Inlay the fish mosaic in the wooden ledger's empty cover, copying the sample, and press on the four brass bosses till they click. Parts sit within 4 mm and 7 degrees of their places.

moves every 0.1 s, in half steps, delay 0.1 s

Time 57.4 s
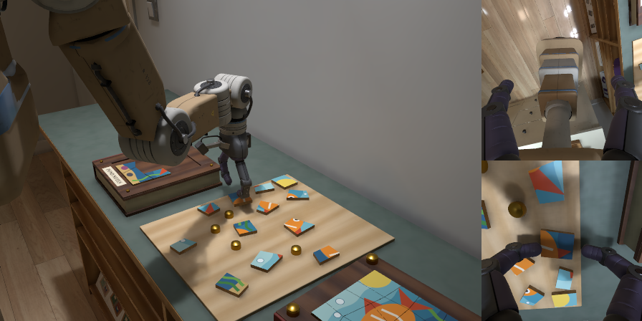C526 R495626475499600500458500591047t500468631i500531631e465564414 L374551429500600500596500527126t500575646i500426647e324470412

R507500495
hold
hold
hold
R498504498
R498510498
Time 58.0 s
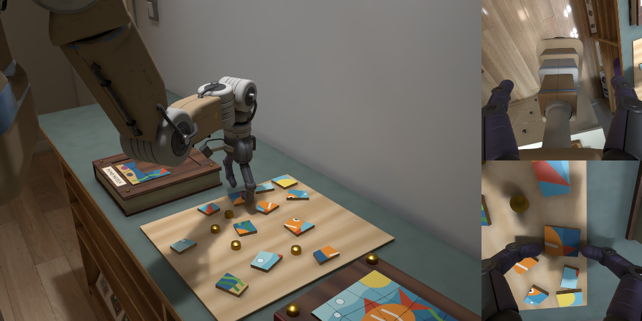C526 R496628475500600500459500591047t500468631i500531631e466564414 L374551429500600500596500527126t500575646i500426647e324470412

R498510498500500498500
R500508498
R500504498
R498500498
R498498498
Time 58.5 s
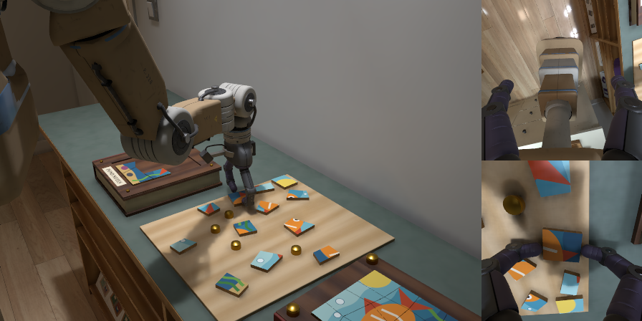C526 R496630475500600500459500591047t500468631i500531631e466564414 L374551429500600500596500527126t500575646i500426647e324470412

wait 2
Rt500504500i500495500
hold
Ri500495500
Rt500503499i500498499
Rt500505498i500495498
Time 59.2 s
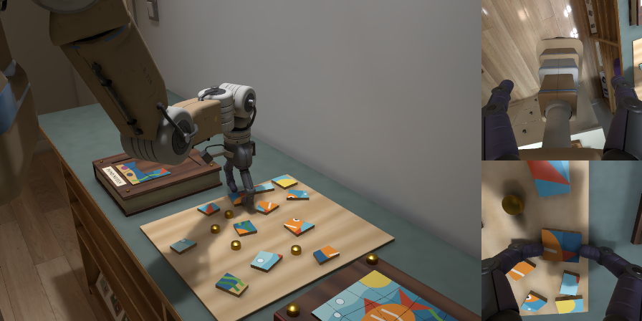C526 R496630475501600500459500591041t500470631i500528631e466564414 L374551429500600500596500527126t500575646i500426647e324470412

R498496496
R498492496t500505498i500494498
R498484498t500506498i500493498
R500478498i500492497
R500476498t500507498i500491497
R499478496t500507497i500489496
